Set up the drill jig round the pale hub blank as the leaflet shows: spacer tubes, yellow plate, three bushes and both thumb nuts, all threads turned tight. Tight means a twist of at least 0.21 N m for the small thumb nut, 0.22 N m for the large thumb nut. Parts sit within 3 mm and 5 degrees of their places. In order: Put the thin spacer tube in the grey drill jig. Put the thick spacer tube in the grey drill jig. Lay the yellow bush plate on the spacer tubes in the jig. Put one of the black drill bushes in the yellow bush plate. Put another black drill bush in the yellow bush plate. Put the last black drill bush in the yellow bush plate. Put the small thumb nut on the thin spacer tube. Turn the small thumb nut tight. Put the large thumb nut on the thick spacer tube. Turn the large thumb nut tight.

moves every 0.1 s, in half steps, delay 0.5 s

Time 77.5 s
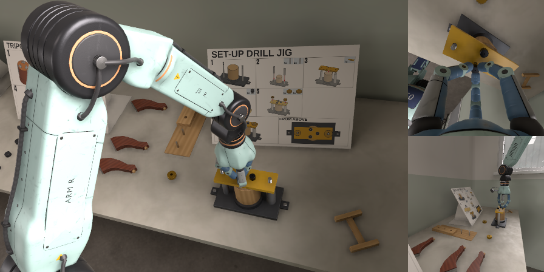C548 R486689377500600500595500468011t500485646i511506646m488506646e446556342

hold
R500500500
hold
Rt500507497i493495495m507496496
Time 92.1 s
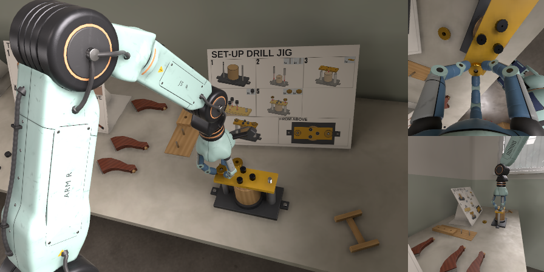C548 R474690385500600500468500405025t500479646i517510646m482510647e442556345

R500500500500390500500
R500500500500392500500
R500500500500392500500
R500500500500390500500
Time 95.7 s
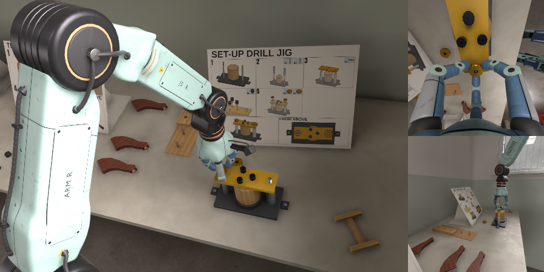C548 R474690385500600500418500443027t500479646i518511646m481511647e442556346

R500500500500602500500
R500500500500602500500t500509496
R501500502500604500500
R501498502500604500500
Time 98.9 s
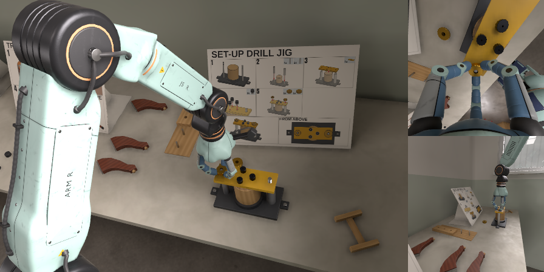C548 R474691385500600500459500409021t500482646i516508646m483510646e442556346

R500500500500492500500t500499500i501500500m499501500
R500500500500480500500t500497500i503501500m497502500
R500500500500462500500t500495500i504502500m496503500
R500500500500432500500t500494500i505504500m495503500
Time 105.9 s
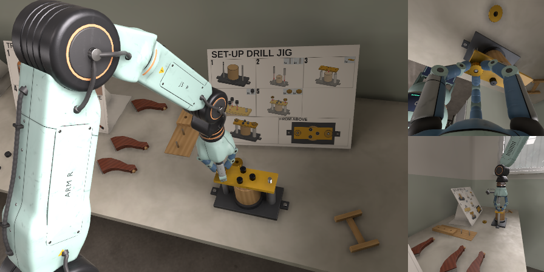C548 R474691385500600500589500454022t500480646i516509646m484509646e442556346

R502498499501600502500
R502500499501588502500
R500500500500568500500i485494493m513493493
R500498500500538500500
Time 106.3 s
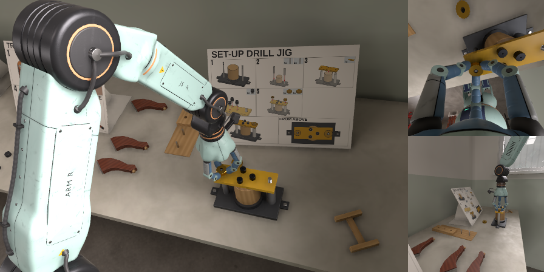C548 R474691385500600500531500405022t500481646i516509646m484509646e442557346

R500498500500514500500t500508496i488495494m512495494
Rt500507497i490496495m510496495
hold
hold
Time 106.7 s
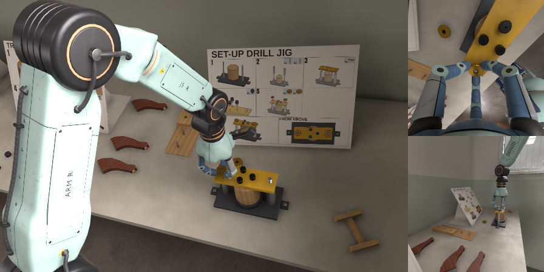C548 R474691385500600500463500407022t500481646i516509646m484509646e442557346

hold
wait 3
R500498500500498500500t500503499i494498498m505498498
R500498500500494500500t500501500i499500500m501500500
R502498499500480500500t500498500i502501500m498501500
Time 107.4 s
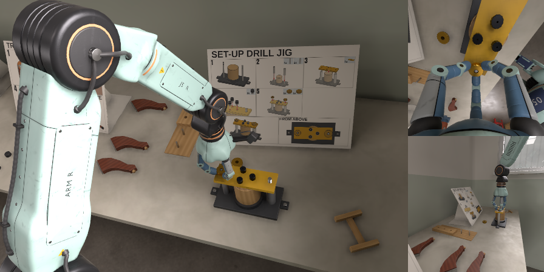C548 R474691385500600500453500412022t500481646i516510646m484510646e442557346

R502498499500462500500t500496500i504502500m497502500
R500498500499432498500t500494499i506503499m495503499
R500500500499404498500t500496500i505502500m496503499
R500500500500392500500m497502500
R500500500500392500500
R500500500500390500500
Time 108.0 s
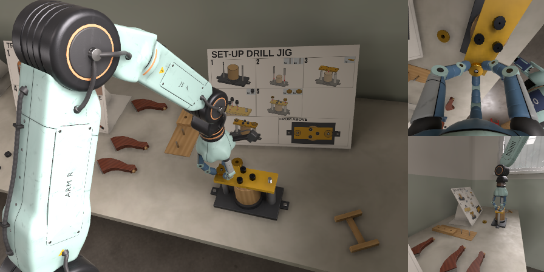C548 R474691385500600500459500409025t500480647i517511647m482510647e442556346

R500500500499390498500
R500500500499392498500
R500500500498390501500
R500500500498388501500
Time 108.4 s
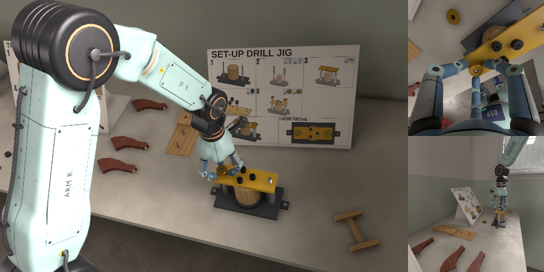C548 R474691385500600500523500403036t500474646i522513646m478513646e442556346

R500500500500390500500
R500500500500390500500
R500500500499390498500
R500500500499390498500
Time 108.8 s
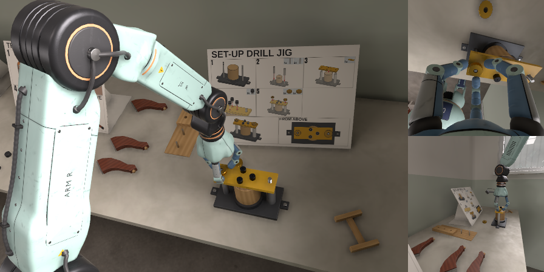C548 R474691385500600500587500451036t500474646i523513647m477513647e442556346

R500500500500392500500
R500500500498390501500
R500500500497390499500
R500500500499390498500
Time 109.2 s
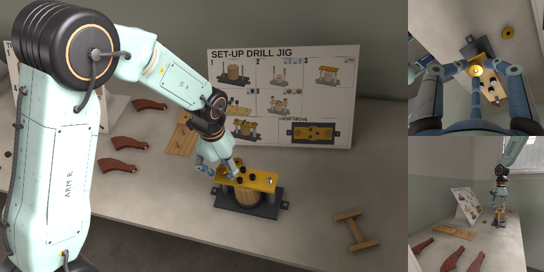C548 R474691385500600500595500532036t500474646i523513647m477513647e442556346

R500500500500390500500
R500500500500390500500
R500500500499390498500
R500500500499392498500
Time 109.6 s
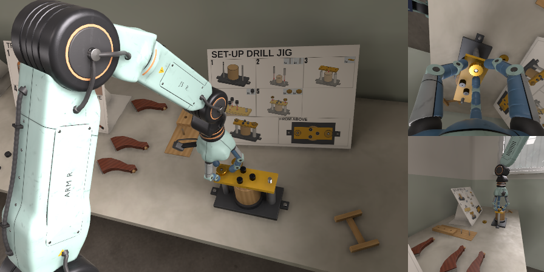C548 R474691385500600500540500592036t500474646i523513647m477513647e442556346

R500500500498390501500
R500500500498390501500
R500500500499390498500
R500500500499390498500
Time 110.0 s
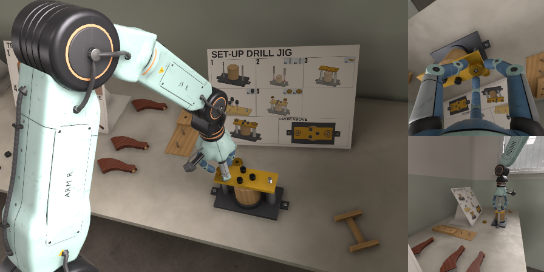C548 R474691385500600500459500591036t500474646i523513647m477513647e442556346

R500500500500392500500
R500500500500410500500
R500500500500432500500
R500500500500460500500
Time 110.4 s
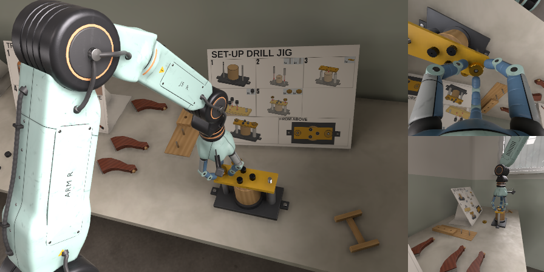C548 R474691385500600500405500531036t500474646i523513647m477513647e442556346

hold
hold
hold
hold
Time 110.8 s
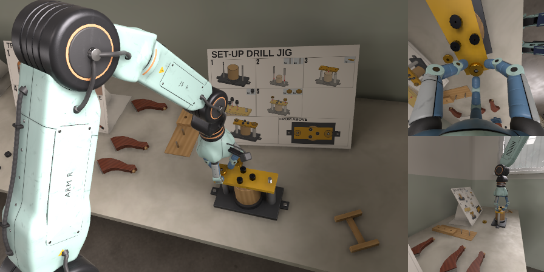C548 R474691385500600500410500456036t500474646i523513647m477513647e442556346

hold
hold
R500502500
hold
hold
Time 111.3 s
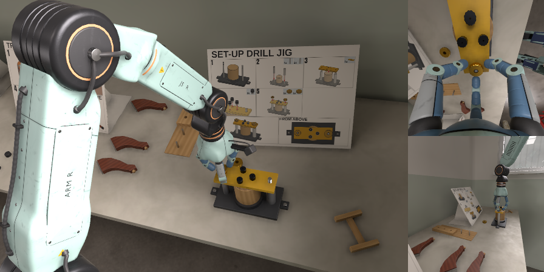C548 R474691385500600500419500441036t500474646i523513647m477513647e442556346

hold
R500500500500502500500t500505500i496498500m504497500
R500500500500504500500
R500500500500506500500t500505500i496498500m505497500
R500500500500508500500t500505500i496498500m505498500
R500500500500514500500t500505500i496498500m505498500
R500500500500528500500t500500501i496497500m501500500
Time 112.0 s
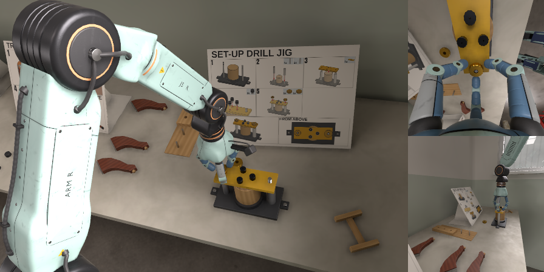C548 R474691385500600500419500441036t500475646i523513647m477513647e442557346

R500500500500558500500t500502499i496498498m504497498
R500500500500586500500t500507496i491496495m509493495
R500500500500600500500t500512494i487494493m514490492
R500500500500602500500i486494493
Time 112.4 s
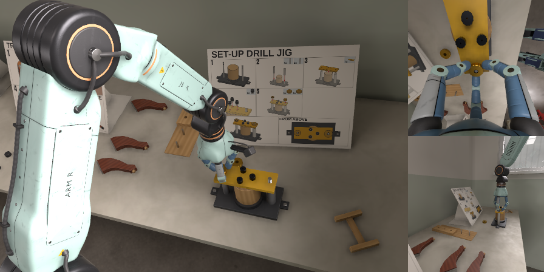C548 R474691385500600500416500446025t500481647i518510647m482511647e442557346

R500498500501602502500
R500498500503602501500
R500498500502602499500
R498498501500602500500
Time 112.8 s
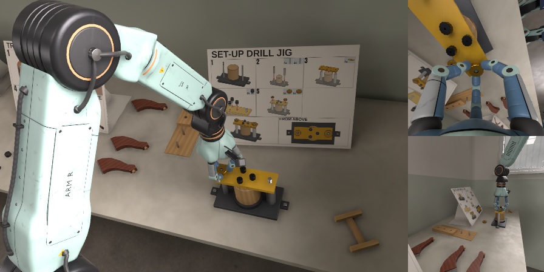C548 R474691385500600500400500492023t500481647i517509646m483510647e442557346

R498498501501602502500
R500498500501604502500
R500498500500602500500
R500498500500602500500
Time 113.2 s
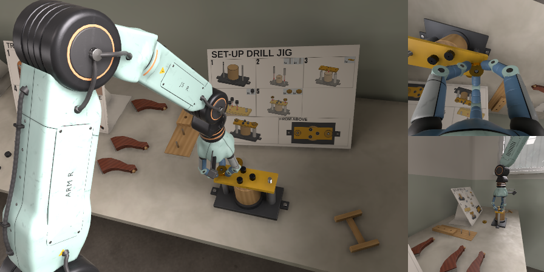C548 R474691385500600500424500565022t500482646i517509646m484509646e442557346

R501498502500602500500
R501498502503602501500
R501498502503602501500
R501498502500602500500
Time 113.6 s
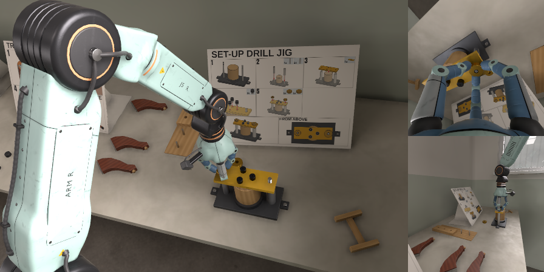C548 R474691385500600500491500600022t500482646i517509646m484509646e442557346

R501498502500604500500
R501498502502602499500
R501498502502602499500
R501498502503604501500
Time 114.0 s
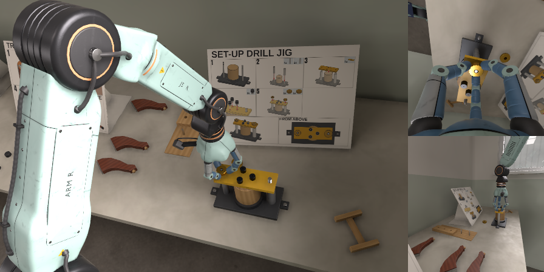C548 R474691385500600500563500578022t500481646i517509646m484509646e442557346

R501498502501602502500
R500498500500602500500
R500498500500602500500
R502498499502602499500
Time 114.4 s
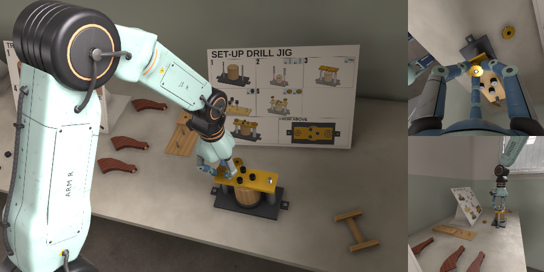C548 R474691385500600500599500511022t500482646i517509646m483509646e442557346

R502498499502602499500
R500498500500602500500
R500498500500602500500
R502498499500600500500
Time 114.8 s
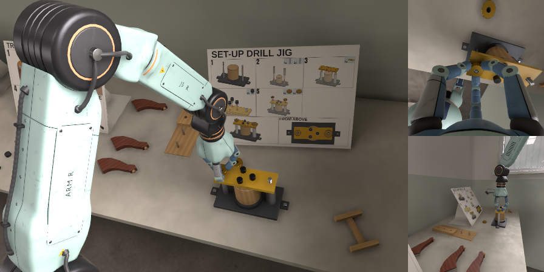C548 R474691385500600500578500438022t500482646i517509646m483509646e442557346

R502498499500586500500
R500498500500570500500
R500498500500540500500
Rt500511495i487493493m512492494
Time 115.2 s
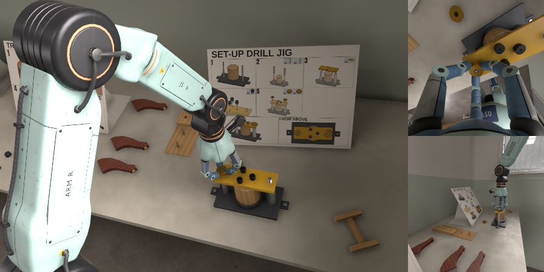C548 R474691385500600500512500401022t500482646i516509646m483509646e442557346

hold
hold
hold
hold
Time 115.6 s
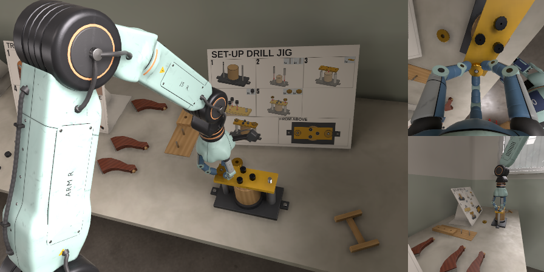C548 R474691385500600500455500411021t500482646i516509646m483509646e442557346

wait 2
R500496500502498499500t500506498i494496497m506496497
R500496500502494499500t500501500i499500500m501500500
R500498500500482500500t500498500i502501500m498501500
R500498500498462501500t500496500i503502500m497502500
R500498500500432500500t500494499i505502499m496503499
R502500499500406500500t500494500i505502500m496503500
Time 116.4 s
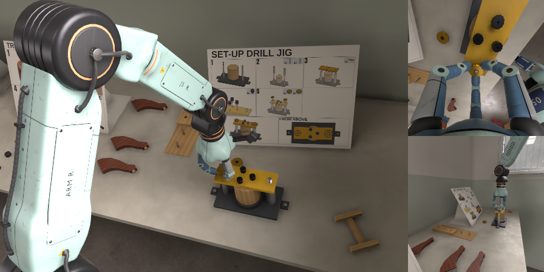C548 R474691385500600500453500412022t500482646i516509646m483509646e442557346

R499500498499392498500t500497500i503502500m497502500
R500500500499390498500m499501500
R500500500500390500500
R500500500498390501500
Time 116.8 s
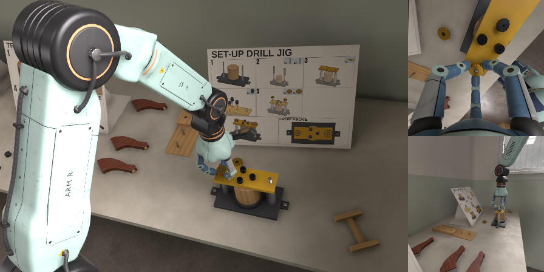C548 R474691385500600500468500405027t500479647i519511647m481510647e442557346

R500500500498390501500
R500500500500390500500
R500500500500390500500
R500500500499390498500
